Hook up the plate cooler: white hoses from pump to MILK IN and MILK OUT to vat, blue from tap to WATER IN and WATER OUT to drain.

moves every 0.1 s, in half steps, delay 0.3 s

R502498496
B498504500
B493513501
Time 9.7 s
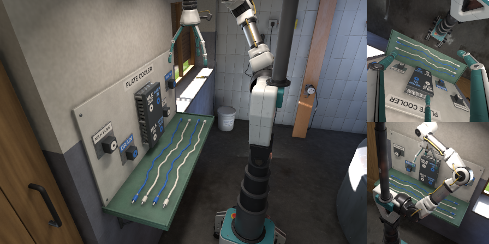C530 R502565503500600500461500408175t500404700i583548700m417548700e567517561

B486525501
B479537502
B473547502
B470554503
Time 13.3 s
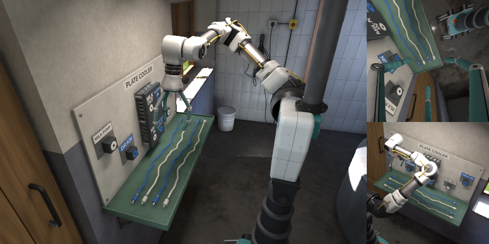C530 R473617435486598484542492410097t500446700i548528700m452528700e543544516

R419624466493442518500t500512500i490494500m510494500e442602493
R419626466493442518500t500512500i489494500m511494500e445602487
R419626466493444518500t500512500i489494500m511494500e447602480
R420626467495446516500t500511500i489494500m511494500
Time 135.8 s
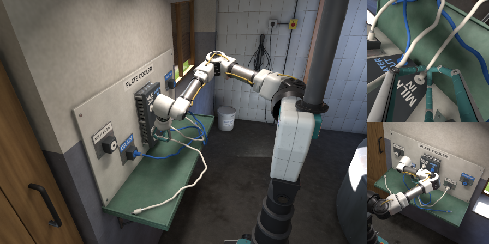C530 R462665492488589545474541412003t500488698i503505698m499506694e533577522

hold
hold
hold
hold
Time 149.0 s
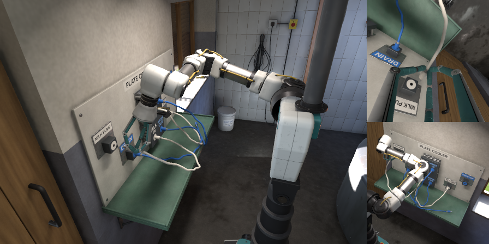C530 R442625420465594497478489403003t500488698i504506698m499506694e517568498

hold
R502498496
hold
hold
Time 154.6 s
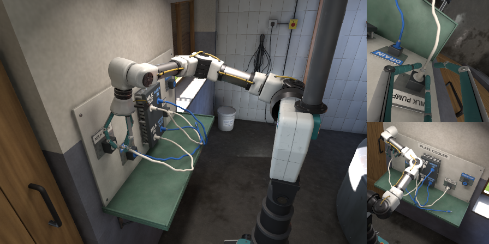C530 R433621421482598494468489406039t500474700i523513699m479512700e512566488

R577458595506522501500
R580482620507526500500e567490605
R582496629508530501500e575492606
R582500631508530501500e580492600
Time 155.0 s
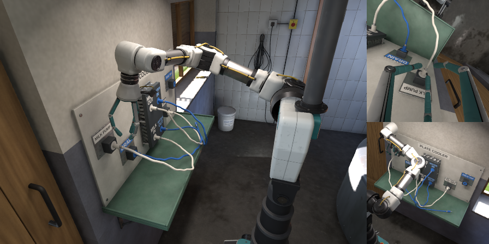C530 R442609428481598497463490408037t500475700i522512700m478512700e519559497

R581502627508530501500
R581500627508530501500
R581502627509530498500
R579500628509532498500
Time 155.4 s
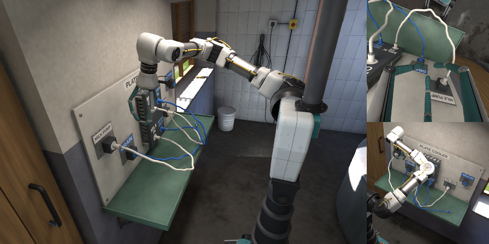C530 R455609451479598504448493415036t500475700i521512700m478512700e533558515

R579502628509532498500e597508572
R579502628508530501500
R579506628510530500500
R575516629508530501500
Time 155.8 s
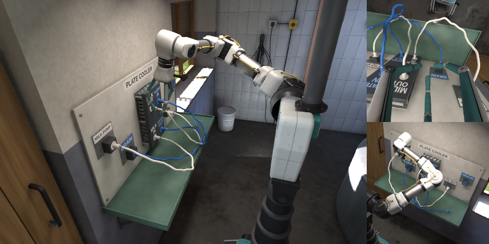C530 R469609474480597512434496425036t500475700i521512700m478512700e548560529

R570528630510530500500
R564542627508530501500
R561554624508528501500e597548542
R555568619508526501500e592550536
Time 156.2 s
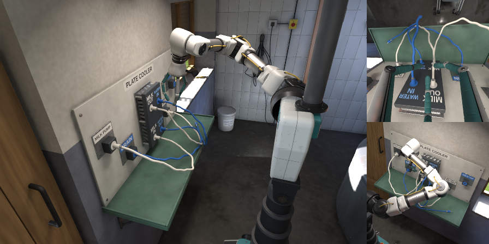C530 R482611497482596520421498438036t500475700i521512700m478512700e565564540

R550580615508526501500
R544590612508524501500
R540596610507524500500
R539598608507524500500
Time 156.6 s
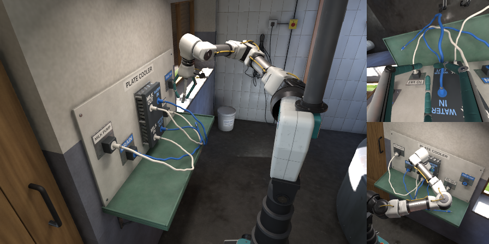C530 R492621519485595527412500452036t500475700i521512700m478512700e581572546

R540602605508524501500
R542604601507522502500
R542610596507522502500
R542614589507520502500e557536502
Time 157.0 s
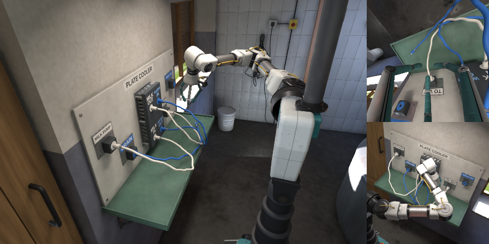C530 R499637539490594532406502465036t500475700i521512700m478512700e592582549

R539620581507518502500
R530618563506514501500
R519614546
R508596524503506500500
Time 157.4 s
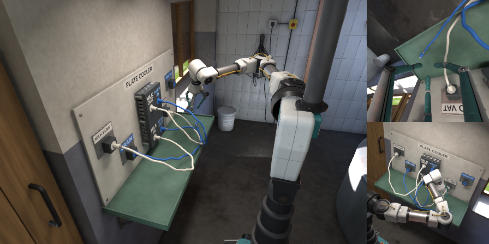C530 R506657556493593536403502477036t500475700i521512700m478512700e601589550

R503574510
R500544500
hold
hold
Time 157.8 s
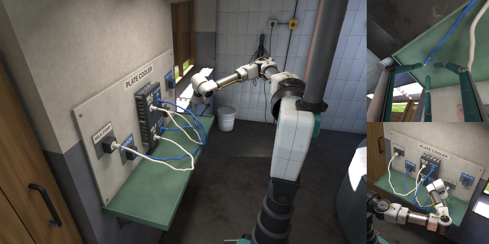C530 R509676564495592538401502483036t500475700i521512700m478512700e602594550

hold
hold
hold
hold
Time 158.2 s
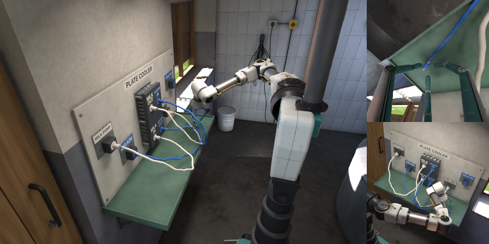C530 R509680564495592539401502483036t500475700i521512700m478512700e602595550

R499494498
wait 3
Rt500496500i490494500m508495500
Ri487492501
Ri486492500
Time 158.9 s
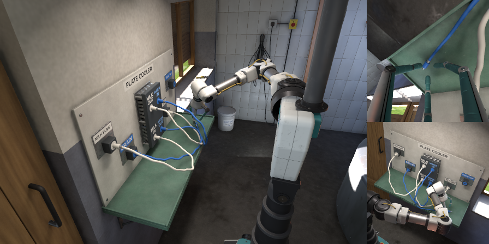C530 R509680565495592539401502483036t500475700i521512700m478512700e602595550

hold
hold
hold
hold
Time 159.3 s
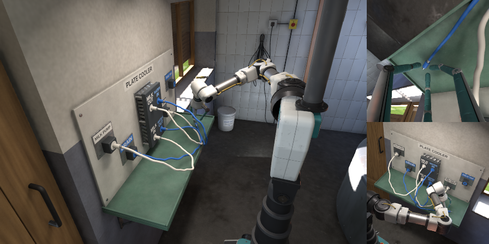C530 R509680565495592539401502483022t500472700i507504700m486508700e602595550

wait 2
R497512500500504500500
R492528503500506500500
R489544506500508500500
R491548504500508500500
R496544501e480506500
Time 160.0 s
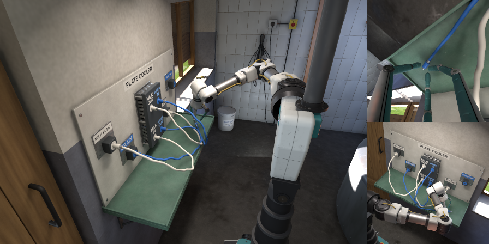C530 R509682565496592539401502485021t500472700i506503700m486507700e600595550

R497534500e487504500
R499520498
hold
hold
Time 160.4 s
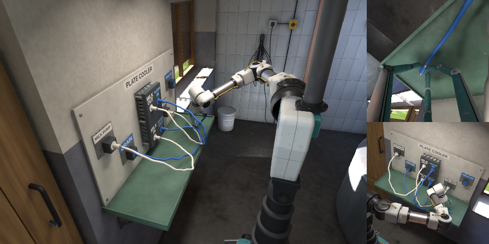C530 R507690566498592539401502489021t500472700i506503700m486507700e596597550

hold
hold
hold
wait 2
R503500498
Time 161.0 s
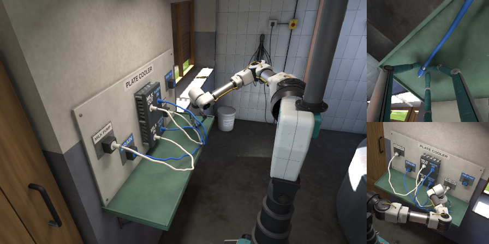C530 R507691566497592539401502489021t500472700i505503699m486507700e596597549

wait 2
R502500499
Ri502499501
Ri503499501
Ri504500502
Ri505500502
Rt500515500i506500502
Ri507501502
Ri508501503
Rt500509499i509502503
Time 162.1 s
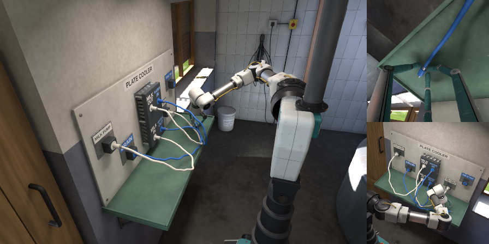C530 R507691566497592539401502488020t500472700i505503699m486507700e596597549

Rt500512497i509501502m500500499
Rt500515496
Rt500517494i510499502m500498498
Rt500516494i510496503m501495499
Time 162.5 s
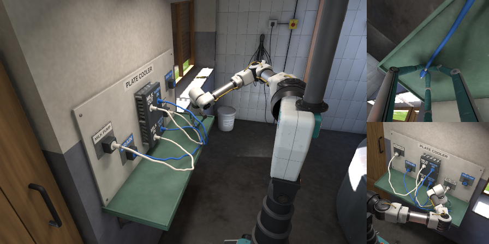C530 R507691566497592539401502489013t500484701i505504700m487508700e596597549

Rt500516493i510493502m501492499
Rt500515493i510490503m501489500
hold
hold
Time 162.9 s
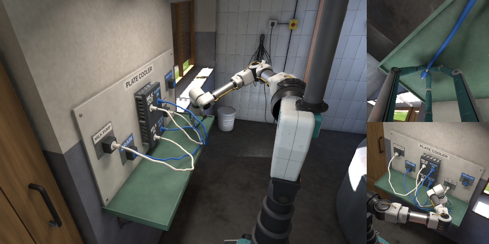C530 R507691566497592539401502489013t500487700i506507699m486511699e596597549

hold
Rt500505499i491493496m510494496
Rt500522491i471481483m531482485
Rt500537482i454471468m548472470
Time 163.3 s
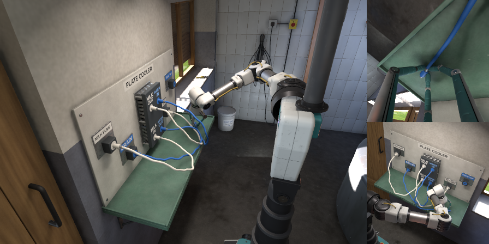C530 R507691566497592539401502488012t500486699i506505700m486508700e596597549

Rt500543477i450468461m547469466
Ri451469462m542470469
Rt500536483i458473471m534475478
Rt500530487i464477477m527479484
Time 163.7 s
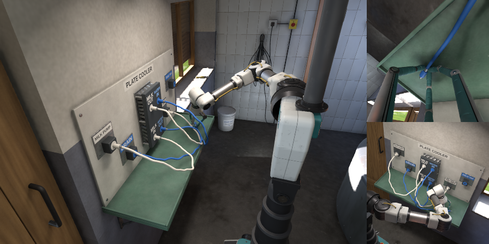C530 R507691566497592539401502488004t500487698i503504699m498507696e596597549

hold
hold
R506474495
R514446495500498500500
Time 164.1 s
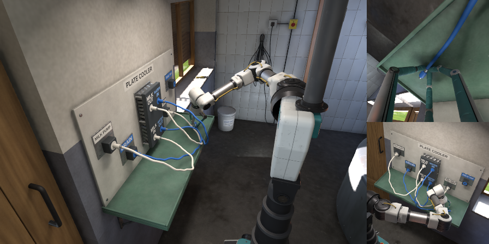C530 R507691566497592539401502488004t500487698i503504699m498506695e596597549

R519412498500486500500
R521390502499472498500
R516384508498454497500
R511386514496440495500t500534484i459474472m532476479
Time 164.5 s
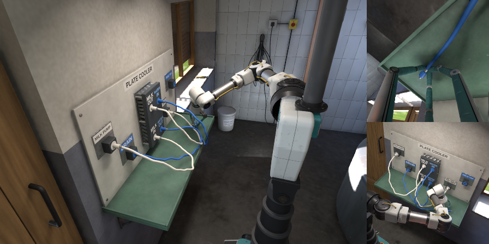C530 R508687566497592539401502488004t500487698i503504699m498506695e600595550

R506392518495432494500t500538481i455471467m536474475
R502394519495430494500t500542479i451469462m541471471
R498394521498430491500
R495392524501430492500
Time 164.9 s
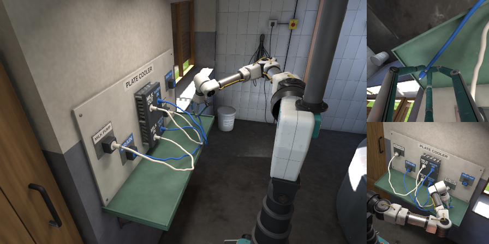C530 R510666568487593534410503457003t500487698i503504699m498506695e611592549

R495392526504430492500m540472471
R492392529507430492500
R486392531510430493500
R475394534511432492500
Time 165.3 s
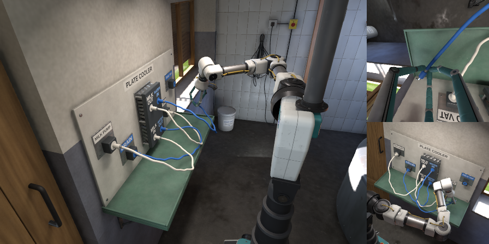C530 R509651571479594528431506428003t500487698i503504699m498506695e616589548

R456406538511444492500e452468503
R440426540510458493500
R437454535
R445478527504494499500
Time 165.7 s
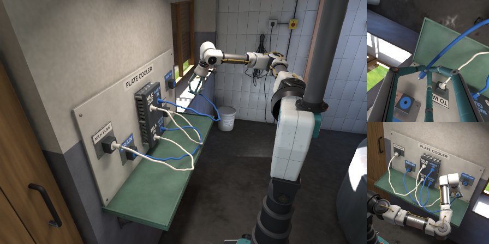C530 R506633577473594523466513407003t500487698i503504699m498506695e613586548

R465492514
hold
hold
hold
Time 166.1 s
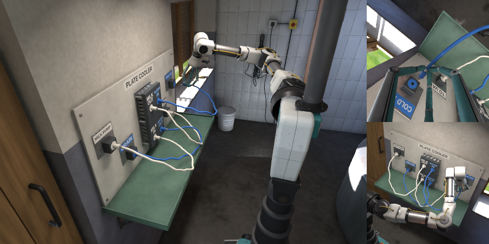C530 R496626583473594522478516404003t500487698i503504699m498506695e602582549

hold
hold
hold
hold
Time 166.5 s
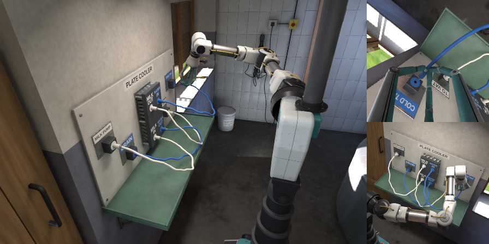C530 R494626584472593523478517404003t500487698i503504699m498506695e602581549

hold
hold
R490496497499504496500
R482496499498508491500
R474496499497512490500
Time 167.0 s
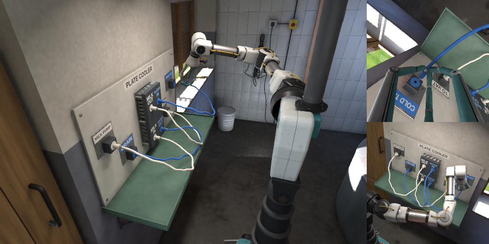C530 R494626584472593523477517404003t500487698i503504699m498506695e602582549

R476496501497512490500
R487496500
hold
R500496497
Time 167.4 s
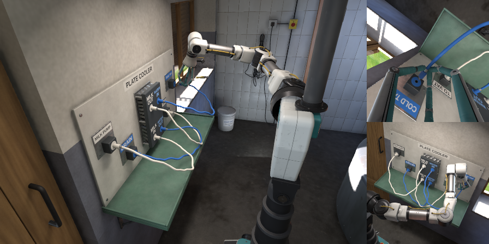C530 R491626584479595523472517405003t500487698i503504699m498506695e595580549

hold
hold
hold
hold
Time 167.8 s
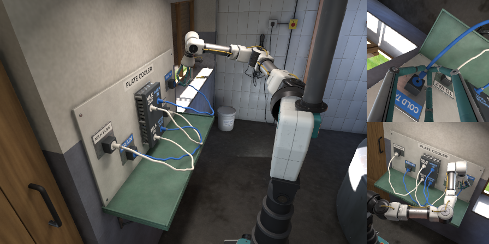C530 R491626585480595523472517406003t500487698i503504699m498506695e593579549

R493496500500498500500
R482496503500496500500
R476496505
R476496505
R484496502
R490496500500500500500
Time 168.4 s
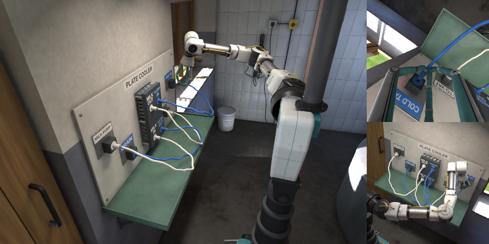C530 R489626585479595523473517405003t500487698i503504699m498506695e590579548

R492496499
hold
hold
hold
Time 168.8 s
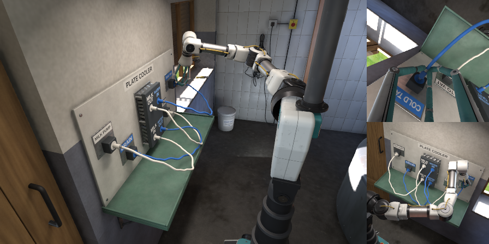C530 R487626586480595522473517405004t500487698i503505699m499506695e588578548

R510494493
R525494486
R528494487
hold
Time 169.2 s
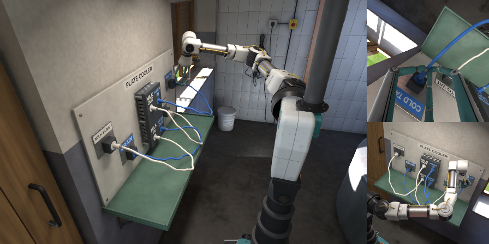C530 R487626586480595522473517405003t500487698i503504699m499506695e588579548

hold
hold
hold
R493500500499500496500
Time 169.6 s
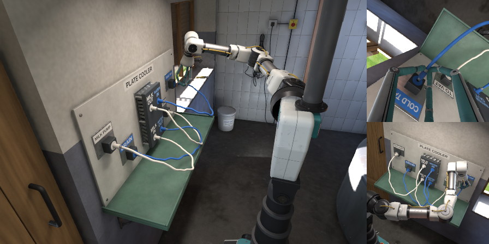C530 R490625585479595523473517405003t500487698i503504699m499506695e592579549

R484502502498500494500e469488496
R476504505498500494500
R474500505
hold
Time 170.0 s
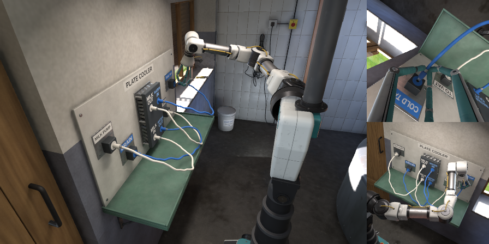C530 R489626585481596522474516405003t500487698i503504699m499506695e590579548

hold
R499496498
R499496498
hold
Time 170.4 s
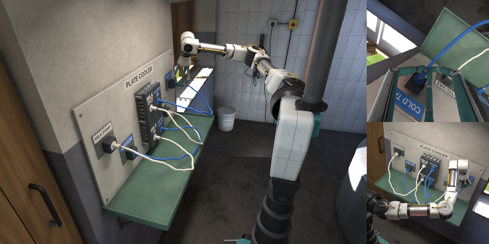C530 R486627586483596521474516405003t500487698i503504699m499506695e586577548

hold
R493494498
R487494500
R481494502
R477494502
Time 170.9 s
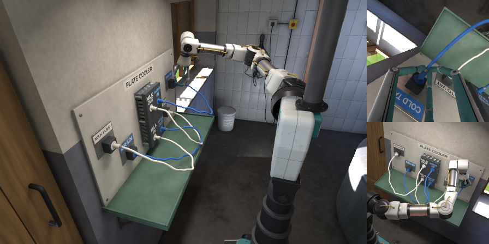C530 R486627586483596521474516405003t500487698i503504699m499506695e586577548

R477496502
R475494504
R471496505501500502500
R468496504
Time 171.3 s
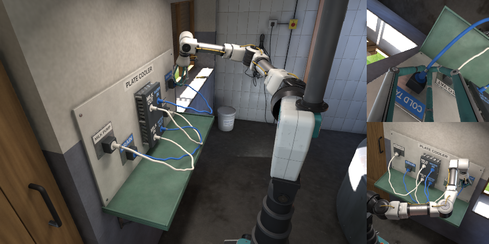C530 R485626587483596521474516405003t500487698i503504699m499507695e583577547

R472496503
hold
hold
hold
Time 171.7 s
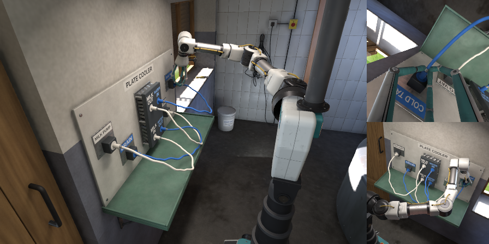C530 R483627588484596521473516405004t500488698i504505699m500507695e580577547

R487494500
R499494496
R508494494
R511494492
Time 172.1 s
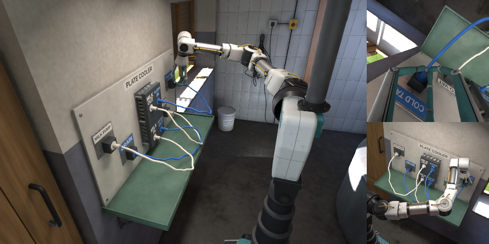C530 R483627588484596521473516405004t500488698i504505699m501507695e580577547

R511494492
R510494493
hold
hold
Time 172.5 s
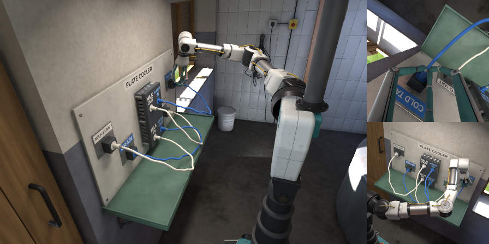C530 R484627587483596522473517405003t500488698i504504699m500506695e583577547

Rt500539480i452470464m538472473
R508496491t500522490i470481480m520482487
R509496488t500492499i507501497m488501501
R512496486t500472502i531516501m466514505
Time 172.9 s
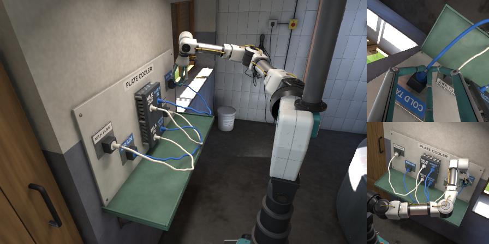C530 R484626587482596522473517405003t500488698i504504699m499506695e584577548

R516490485t500470502i536519501m465516505
R516480485i531517501m473514503
R520464483t500494500i510505500m491505500
R526444478i501500500
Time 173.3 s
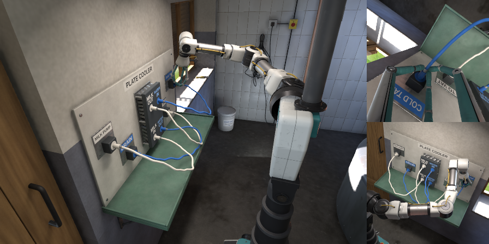C530 R485626586482596522473517405039t500470699i520512699m479512698e585578548

R541414471i497498500e524478499
R555394463t500501500i498499500e533470497
R571392461
R582400463
